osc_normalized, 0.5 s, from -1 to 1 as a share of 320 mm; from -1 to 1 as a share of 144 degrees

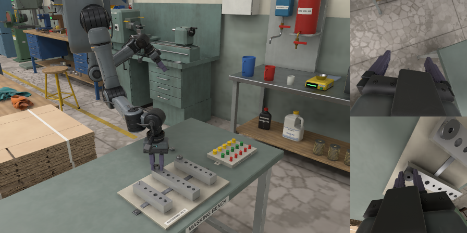R 205 -605 881, 0 1 -100, 94 -35 0, 25. L 429 202 1084, 56 0 -83, 0 -100 0, 94. Base. Camera 12 -1596 1526, 24 89 -39, 96 -27 -2

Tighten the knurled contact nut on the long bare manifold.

[0.000, 0.000, -0.001, 0.001, 0.002, -0.438, 0.99, 0.000, 0.000, 0.000, 0.000, 0.000, 0.000, -1.00, 0.000, 0.000, 0.000]
